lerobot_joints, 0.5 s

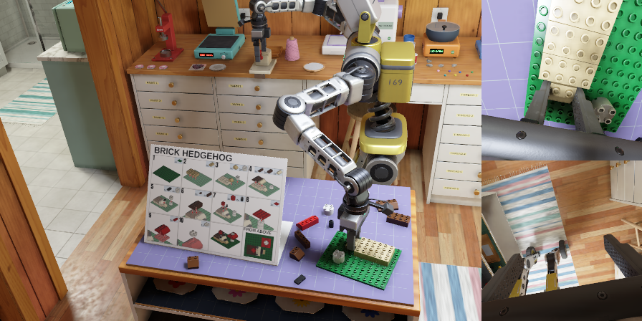R joints 108 50 -97 87 -79 97 -144, 488 -285 229, 0 0 -100, 0 -100 0, 110. L joints 95 48 107 96 89 70 20, 27 633 38, 0 0 -100, 29 96 0, 31. Torso joints 443. Base. Camera 3 1707 1019, 25 -80 -55, -97 -25 -8
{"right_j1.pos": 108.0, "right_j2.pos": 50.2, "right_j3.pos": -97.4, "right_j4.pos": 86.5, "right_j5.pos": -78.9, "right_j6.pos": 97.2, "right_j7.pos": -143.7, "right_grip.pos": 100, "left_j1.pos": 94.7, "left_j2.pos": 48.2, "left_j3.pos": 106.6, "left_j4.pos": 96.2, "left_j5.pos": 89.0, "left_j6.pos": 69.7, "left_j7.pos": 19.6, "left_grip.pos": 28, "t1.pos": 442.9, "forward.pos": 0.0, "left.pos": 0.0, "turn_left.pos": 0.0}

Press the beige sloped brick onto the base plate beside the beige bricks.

{"right_j1.pos": 108.1, "right_j2.pos": 50.0, "right_j3.pos": -97.4, "right_j4.pos": 86.6, "right_j5.pos": -78.9, "right_j6.pos": 97.3, "right_j7.pos": -143.4, "right_grip.pos": 100, "left_j1.pos": 93.8, "left_j2.pos": 49.2, "left_j3.pos": 109.1, "left_j4.pos": 95.0, "left_j5.pos": 89.3, "left_j6.pos": 68.0, "left_j7.pos": 19.8, "left_grip.pos": 0, "t1.pos": 442.6, "forward.pos": -0.1, "left.pos": 0.0, "turn_left.pos": 0.0}
